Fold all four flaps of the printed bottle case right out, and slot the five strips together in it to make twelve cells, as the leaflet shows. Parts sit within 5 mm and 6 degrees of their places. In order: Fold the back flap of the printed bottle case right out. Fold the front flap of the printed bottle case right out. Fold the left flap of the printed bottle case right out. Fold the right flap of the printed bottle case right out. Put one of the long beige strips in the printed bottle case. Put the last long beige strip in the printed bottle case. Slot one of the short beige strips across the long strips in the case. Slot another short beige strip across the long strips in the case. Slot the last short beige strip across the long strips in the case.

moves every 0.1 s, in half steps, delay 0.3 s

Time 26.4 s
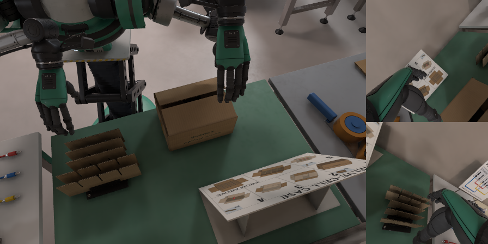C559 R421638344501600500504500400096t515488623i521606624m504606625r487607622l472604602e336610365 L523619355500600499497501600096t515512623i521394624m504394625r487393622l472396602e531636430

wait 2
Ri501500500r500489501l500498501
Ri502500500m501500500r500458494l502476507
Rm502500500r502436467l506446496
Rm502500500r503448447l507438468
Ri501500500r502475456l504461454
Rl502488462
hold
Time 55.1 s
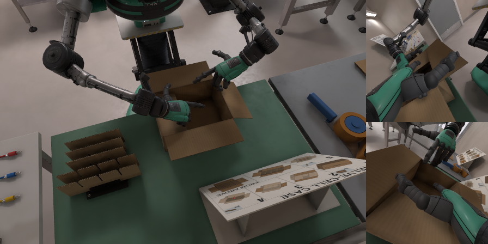C559 R494682368498599514597498526038t615541550i526644597m505545616r489547615l479538554e401640395 L531674397484598493593518532038t615459551i527357597m504455616r490453616l483460555e570661481

R469430493498502500500r500501500 Lm501499503r500501498
R455440490499508494500 Lm500501503r500502500
R443450488501514488500 Lm500501502
R433466488501518484500 Lm500500503
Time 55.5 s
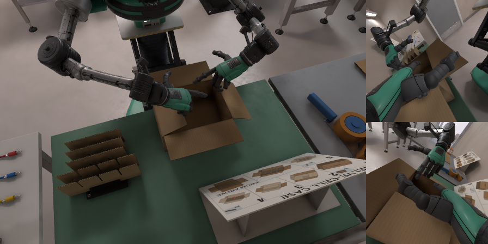C559 R493666368498599513597499526038t615541550i526644597m505545616r489545614l479538554e400633393 L531674396484598493593518532039t615459551i527357597m505454616r488452615l483460555e570662480

R429480487502518480500 Lm499497504
R428500484503518478500e413508543 Lm499494506r501500500
R428514484503518478500 Lm499491507r501499501
R431530487501516478500 Lm498488507
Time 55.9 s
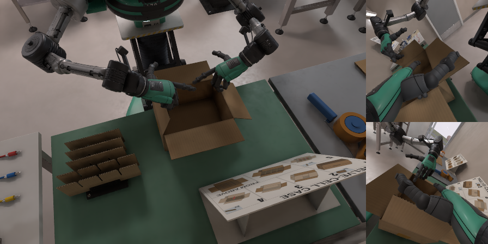C559 R482655366507599512598491517038t615541550i526644597m505545616r489546615l479538554e387631396 L531674396484598493593518532036t615459551i527357597m505458614r488455614l483460555e570662480

R439546489499516477500 Lm499488506
R451558491499518477500
R462566494499518477500 Lm500490507
R481574502499518477500r500499500 Lm501493506r499500499
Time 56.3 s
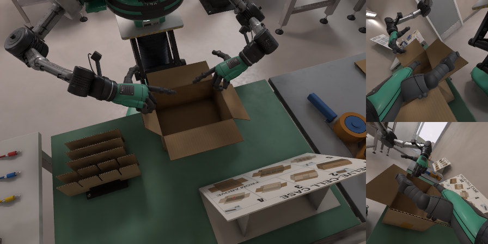C559 R467657363525596511597474504038t615541550i526644597m505545616r489546615l479538554e369634406 L531674396484598493593518532038t615459551i527357597m505456616r489454615l483460555e570661480

R500578508497516477500 Lm501495505
R524570513498514481500m500499500 Lm501497504
R539556517497510485500e506530510 Lm500499503
R546540516498506491500 Lm499500503
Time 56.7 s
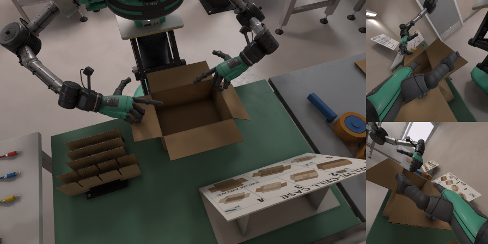C559 R460671361542590505590458492038t615541550i526644597m505545616r489546615l479538554e359638417 L531674396484598493593518532039t615459551i527357597m505454615r489454615l483460555e570661481

R542524513r500501500 Lm500500503
R529510508m499501501 Lm499500503
R512498503m499502501 Lm499497504
R483468492502496509500m499505502 Lm499493506r501500501
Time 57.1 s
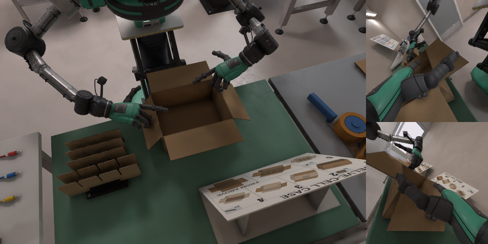C559 R467683364552585499584448486038t615541550i526644597m505544616r489545615l479538554e359644420 L531674396484598493593518532037t615459551i527357597m505456615r488454614l483460555e570662480

R460436479502494517500m500506503 L504508501m499489508r501500502
R462418469499502522500m500502501 L515492505m499488508r501500502
R477418466498514528500m501499499 L525470507m500488508r500500502
R486416462496522530500m500497498 L525440507m501491504r499500500
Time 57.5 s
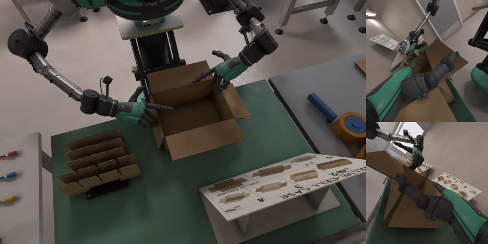C559 R470683365552585500584448486038t615541550i526644597m504544616r489546615l479538554e360644419 L531674397484598494593517532036t615459551i527357597m505459614r489454614l483460555e570662480

R487420464496522528500 L523424507m501502497r499500499
R493448478498514518500 L513446505m500507495
R497480493 Lm500508495r500500499
Lm500505497
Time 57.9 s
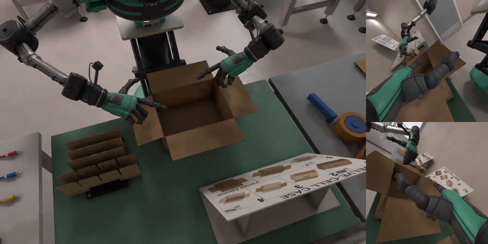C559 R462665358533594496592466480039t615541550i526644597m505546616r489546615l479538554e358633415 L535668398484598494593517532042t615459551i527357597m505447622r489454616l483460555e572659480

R500500500
Lm500501499
hold
R502502502
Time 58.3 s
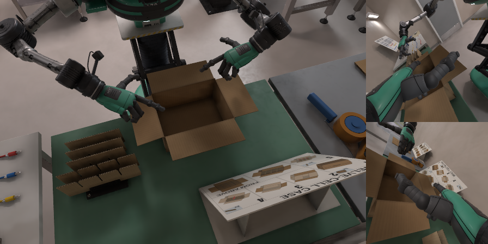C559 R461658355526596493593474475038t615541550i526644597m504545616r489546615l479538554e360630413 L537661398484598494593517532039t615459551i527357597m505454616r489454615l483460555e573657478

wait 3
R500500500 Li498504505m499488507r500488505
Li497504505m499488506
Li498504505m499487507r501487506
Li499504505m500486506r500486505
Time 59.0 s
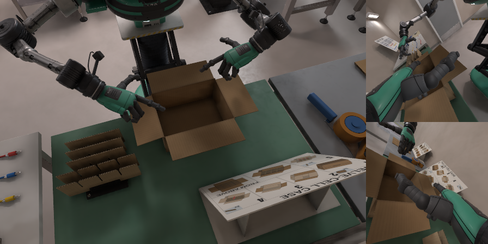C559 R461658355526596493593474475038t615541550i526644597m504545616r489546615l479538554e360631413 L536661398484598494593517532038t615459551i527357597m505455616r489454615l483460555e573657478

Li499505505m500486505r500486504
Li499507506m500486504r499486503
Li499508507m500485503r499485502
Lm500485503r499485501
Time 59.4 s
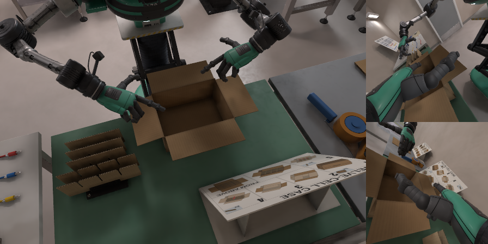C559 R461658355526596493593474475038t615541550i526644597m504545616r489546615l479538554e360631413 L536661398484598494593517532044t615459551i525361602m504439624r489439622l483460555e573657478

Li500505505m500485502r500485500
Li499508506m500485501r500485499
Li499509506m500484500r499485498
Lm500484499r499485498
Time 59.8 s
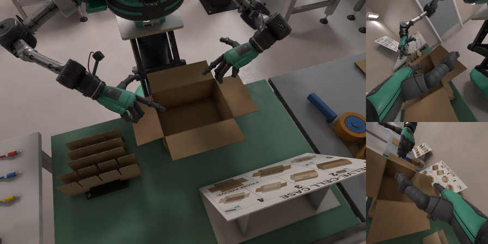C559 R461658355526596493593474475038t615541550i526644597m504545616r489546615l479538554e360631413 L536661398484598494593517532048t615459551i524369609m504423629r488422625l483460555e573657478

R497500497500502500500t498492514i499485514m502517510r501491487l500501505 Li500503502m500485498r499485497
R484500478502514502500t483478539i497448528r502490460e496488501 L511500494500500498500m500487497r499485496
R471500457503526505500t460472557i497447526m502514507r501496454 L525504489m500489496r499485495
R462498447505534505500t433477556i498460513 L530506484500502498500m500490496r499488495
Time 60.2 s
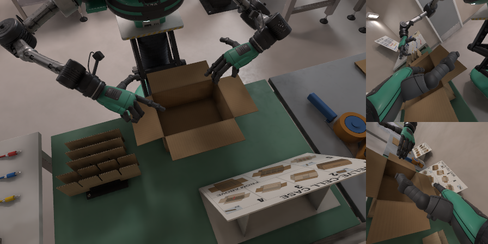C559 R461658355526596493593474475038t615541550i526644597m504545616r489546615l479538554e360631413 L536661398484598494593517532054t615459551i523379617m504401630r487401624l483460555e573657478

R461500444505534505500t415490537i500480502 L530508484m500490495
R461500444505534507500t437497517i500487500 L530506486500502498500m500491496r500497498
R463500445505534507500t465501503i500488500 L530506486
R463498445503534505500t490506499i500488500 L530504486498502498500
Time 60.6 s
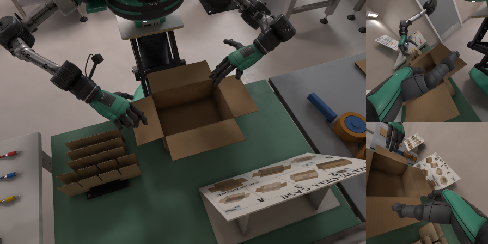C559 R456658348522597492588477459049t578512607i523591625m506561625r490539568l479539559e359629413 L541662396485599495593516532061t615459550i523380617m504385626r486382618l483460555e573656477

R463498445503534505500t497511500i500488500 L530506486499502496500
R462500447505536507500t499513500i500488500 L527508488
R462500447505534507500t500513500i500490500 L524508491500500498500
R461500444503534507500t500512500i500495500 L524512495
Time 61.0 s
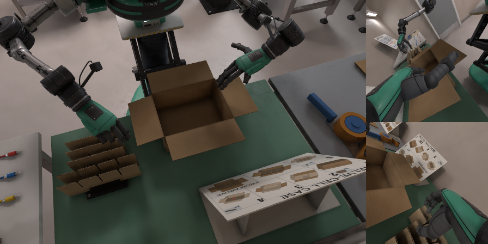C559 R447658336516598491576482438042t516511624i524575625m506562625r490540566l479539559e360628412 L547663393485599495594515530066t615459550i523380617m504377622r486379616l483460555e573654474

R463500445503534507500t500503500m500498500 L523518499
R463500445505534507500t501512497i499493498m500493498r500501498l500501499 L518520502
R465500445505534507500t500503500i500499500m500501500r500501500l500501500e525490479 L516520503
R467508452503532505500t501507498i500497499m500499499 L510514502
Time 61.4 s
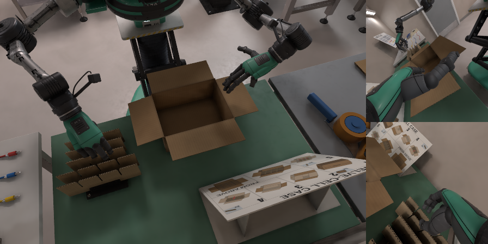C559 R439659324510599492559488420021t515526624i524563625m506562625r490540566l479539559e363627409 L553665391487599495594514530066t615459550i523380617m504377622r486379616l483460555e574653473

R472518461503528505500t501513496i499495498m500496498r500500498l500500498
R483540476501516504500t500499500i500501500m500501500r500499500l500500501
R490554488t500503500i500499500m500499500r500500499l500500499
R497542497t499491503i501505502m500506502r500500502l500500502
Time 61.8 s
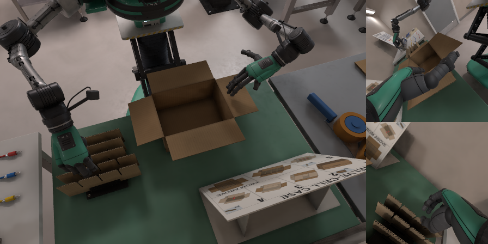C559 R431659312504600494538493408012t515533623i523560625m506560624r490541566l479539559e368626404 L556669391487599495594514530066t615459551i523380617m504377622r486379616l483460555e574653474

hold
Rm500503501
R500498502500500500500
R500500500
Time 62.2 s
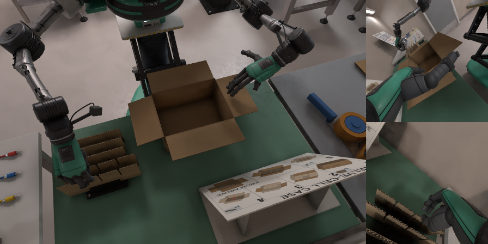C559 R429668309502600495531494405007t516537623i523559624m506559624r490540565l478539559e370629404 L556669391487599495594514530066t615459551i523380617m504377622r486379616l483460555e574653474

R500510502
R499520504500502498500
R500528502
R500530500
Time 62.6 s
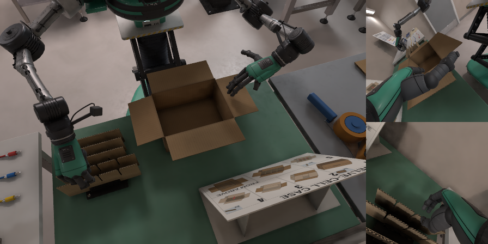C559 R429668309502600495531494405015t515532624i524561625m506562625r490540566l478539560e370629404 L556669391487599495594514530066t615459551i523380617m504377622r486379616l483460555e574653474

R500530502
R500526502
hold
R500504500
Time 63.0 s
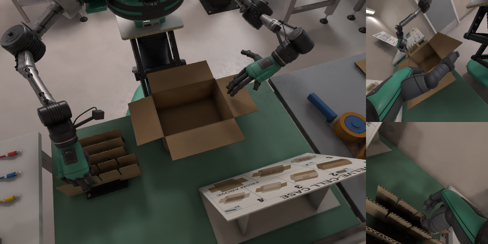C559 R429674309502600495530494405015t515532624i524561625m506562625r490540566l478539560e370631404 L556669391487599495594514530066t615459551i523380617m504377622r486379616l483460555e574653474

hold
hold
hold
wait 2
R498498500
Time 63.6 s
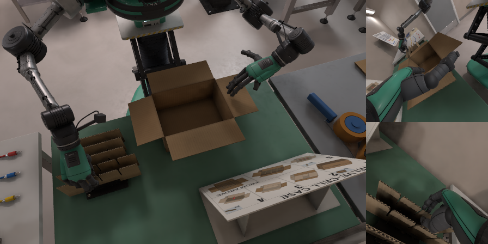C559 R428678309502600495530494405015t515532624i524561625m506562625r490540566l478539560e370632405 L556669391487599495594514530066t615459551i523380617m504377622r486379616l483460555e574653474

hold
R500498500
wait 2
Rt500504500i500495500m500495500
hold
Ri500495500m500495500
Rt500503500i500495500m500495500
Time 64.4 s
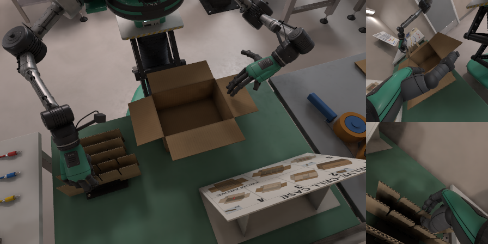C559 R428677309502600495530494405015t515532624i524561625m506562625r490540566l478539560e370632405 L556669391487599495594514530066t615459551i523380617m504377622r486379616l483460555e574653474

Rt500503500i500495500m500495500
Rt500503500i500495500m500495500
Rt500504500m500496500
Rt500503499i499498499m500499499r500500499
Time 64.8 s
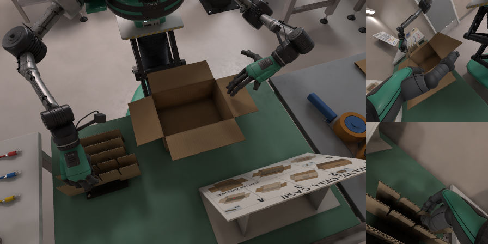C559 R428677309502600495530494405004t515536624i524555626m506555625r490540566l478539560e370632405 L556669391487599495594514530066t615459551i523380617m504377622r486379616l483460555e574653474

Rt501508497i499497498m500498498r500500497l501500498
Rt501511496i498495498m500496497
R500482500r500500497l501500497
R500448500i499494498m499495498r500500497l501500497
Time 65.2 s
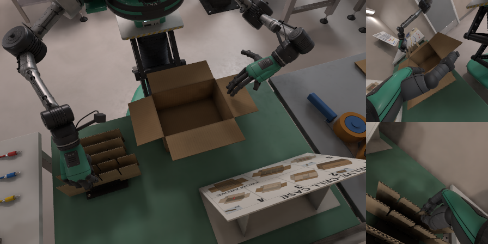C559 R428677309503600495530494405000t515537625i524552626m506552626r490540566l478539560e370632405 L556669391487599495594514530066t615459551i523380617m504377622r486379616l483460555e574653474

R498420500t501510497r500500497
R498408500r500500497l500500498
R502402500r500500497l500500498e502464490
R507400504
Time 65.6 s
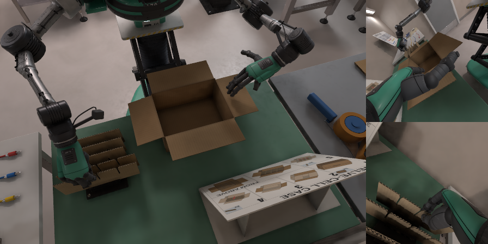C559 R428671309502600495530494405000t515538624i524552626m506552625r490540562l479539556e370631404 L556669391487599495594514530066t615459551i523380617m504377622r486379616l483460555e574653474

R519414514500498500500r500501497l500501498
R545440530500494500500
R566470545500490500500
R582488555500488500500r499501499l500501498
